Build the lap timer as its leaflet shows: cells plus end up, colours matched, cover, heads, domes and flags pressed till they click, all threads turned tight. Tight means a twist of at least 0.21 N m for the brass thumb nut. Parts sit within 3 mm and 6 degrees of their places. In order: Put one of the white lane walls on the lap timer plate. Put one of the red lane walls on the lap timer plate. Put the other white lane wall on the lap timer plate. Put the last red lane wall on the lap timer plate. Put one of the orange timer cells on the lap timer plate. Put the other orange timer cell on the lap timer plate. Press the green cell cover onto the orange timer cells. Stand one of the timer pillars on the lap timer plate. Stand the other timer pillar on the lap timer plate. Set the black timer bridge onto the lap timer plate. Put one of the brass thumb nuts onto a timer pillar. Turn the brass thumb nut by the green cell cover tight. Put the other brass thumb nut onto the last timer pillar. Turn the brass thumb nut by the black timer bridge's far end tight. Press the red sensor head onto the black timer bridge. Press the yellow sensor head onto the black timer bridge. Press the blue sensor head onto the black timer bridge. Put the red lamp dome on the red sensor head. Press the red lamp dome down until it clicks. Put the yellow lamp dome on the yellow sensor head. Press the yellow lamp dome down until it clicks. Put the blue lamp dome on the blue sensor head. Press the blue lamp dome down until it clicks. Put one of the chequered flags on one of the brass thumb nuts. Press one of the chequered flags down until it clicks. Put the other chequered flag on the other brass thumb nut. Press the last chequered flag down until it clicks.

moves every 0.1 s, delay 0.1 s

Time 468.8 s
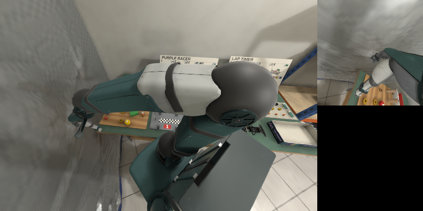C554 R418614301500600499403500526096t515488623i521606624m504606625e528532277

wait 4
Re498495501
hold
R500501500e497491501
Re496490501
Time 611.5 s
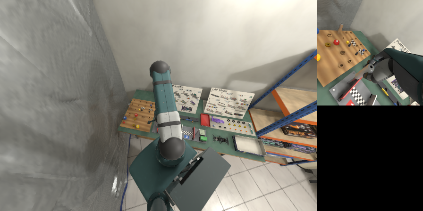C554 R494717370493600505492495600010t515533624i525561626m506555624e500580357

R500528500
R500529500
R500530500
R500529500
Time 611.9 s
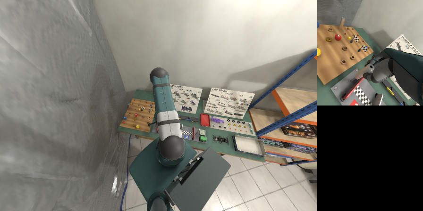C554 R493729370493600505492495600010t515533624i525561626m506555625e499593362

R500528500
R500527500
R500520500
R500512500
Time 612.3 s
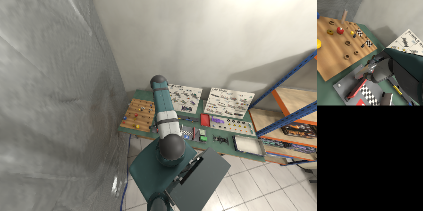C554 R493742370493600505492495600010t515533624i525561626m506555625e499606364

R501505499
R501501500
R500500500
hold
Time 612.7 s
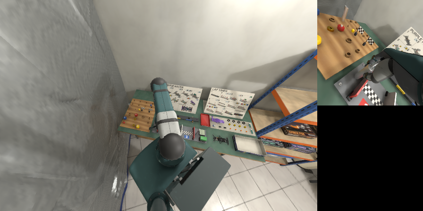C554 R494745370493600505492495600010t515533624i525561626m506555625e499610365

hold
Rt504510497i497489496
Rt501504499i499496499
Rt500499500i500501500m500501500
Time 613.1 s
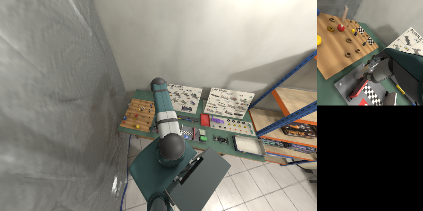C554 R493745370493600505492495600010t515533624i525561626m506555625e499610365

Rt500497500i500503500m500504500
Rt500495500i500505500m500506500
Rt500488500i500511499m500516501
Rt500492500i500507499m500513501
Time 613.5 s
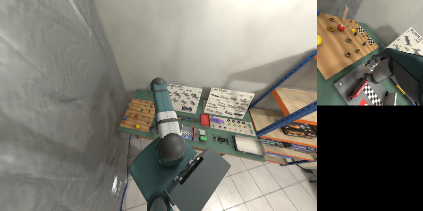C554 R493745370493600505492495600017t515530624i525565626m506559624e499610365

Ri499503499
hold
hold
R500499500
R500493500
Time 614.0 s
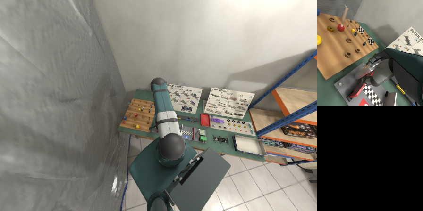C554 R493745370493600505492495600034t515522624i524572625m506572625e499610365

R500484500
R500471500
R499462500
R496461503500499500500
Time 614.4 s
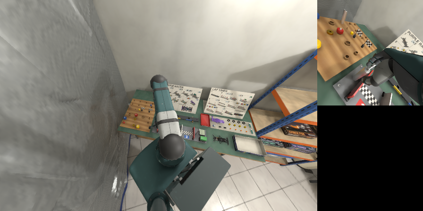C554 R494738370493600505492495600035t515522624i524572625m506572625e499602364

R489465508500497500500
R472479521500492499500
R456494532500488499500
R449501537500488499500
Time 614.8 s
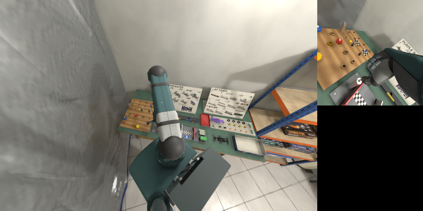C554 R487724375493600505486494599035t515522624i524572625m506572625e495586359

R448501538500488499500
R448501538500489498500
R448501537500490499500
R447501537500491499500
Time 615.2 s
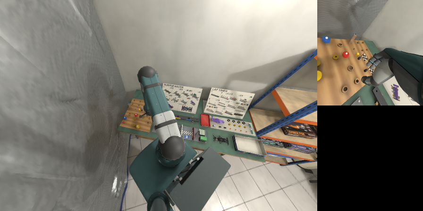C554 R466724391495600503468495595035t515522624i524572625m506572625e484586355

R447501537501491499500
R448501537501492499500
R448500537501493499500
R448500537501493499500
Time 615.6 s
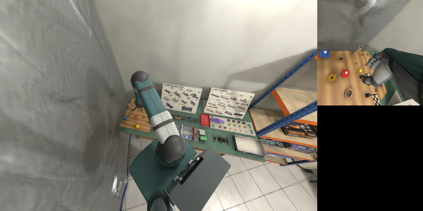C554 R443725408497600503456496590035t515522624i524572625m506572625e475592353

R449502537501493499500
R455508533501495499500
R463515527501496500500
R478518516
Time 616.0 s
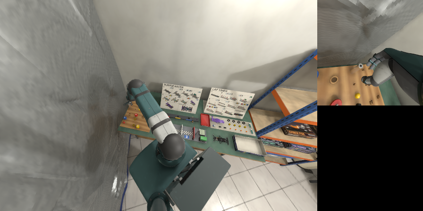C554 R421727424499600503447497585035t515522624i524572625m506572625e469606353

R492517506501499500500
R499511501
hold
hold
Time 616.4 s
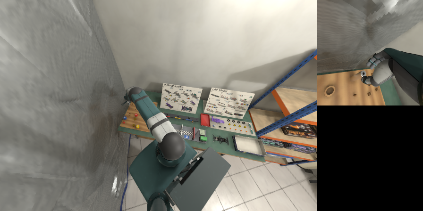C554 R415733428500600503445497583035t515522624i524572625m506572625e467618353

hold
hold
R501506500
R501513501
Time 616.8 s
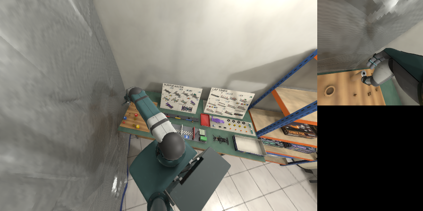C554 R415733428500600504445497584035t515522624i524572625m506572625e467618353

R500521501
R500524500
R501521500
R500515500
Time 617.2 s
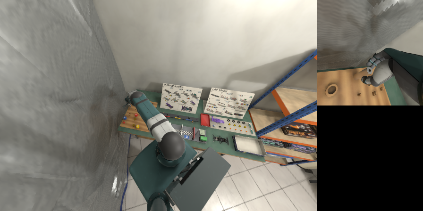C554 R415742428500600503445497584035t515522624i524572625m506572625e467626352

R500507500
hold
R500500500
hold
Rt500505500i500496500m500495500
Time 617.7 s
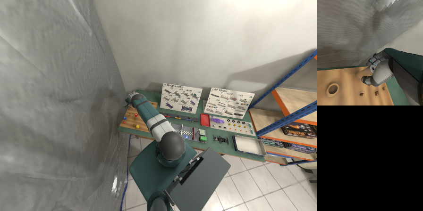C554 R415745428500600504445497584035t515522624i524572625m506572625e468631352

hold
Ri500496500m500495500
Rt500504500i500496500m500495500
Ri500496500m501495500
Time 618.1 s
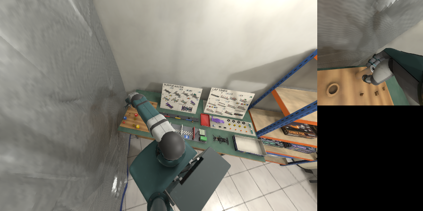C554 R415745428500600504445497584025t515527624i524567625m506566625e468631352

Rt500503500i500496500m501495500
Rt500504500i500496500m500495500
Ri500496500m500494500
Rt500499500i500496500m500499499
